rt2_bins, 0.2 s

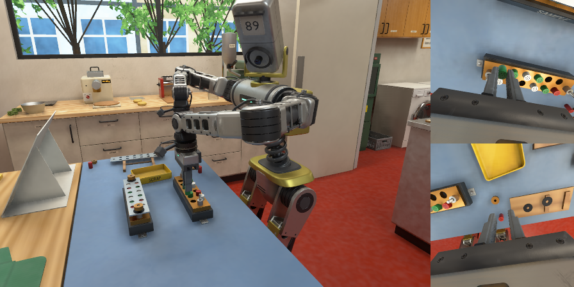R 303 -203 142, 0 1 -100, -3 -100 -1, 24. L 389 118 104, 0 1 -100, -4 -100 -1, 17. Base. Camera 629 908 513, -37 -87 -31, -92 40 -1

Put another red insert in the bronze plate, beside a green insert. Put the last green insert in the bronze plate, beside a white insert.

0 121 90 126 128 128 129 200 121 118 129 128 128 128 232 128 128 128
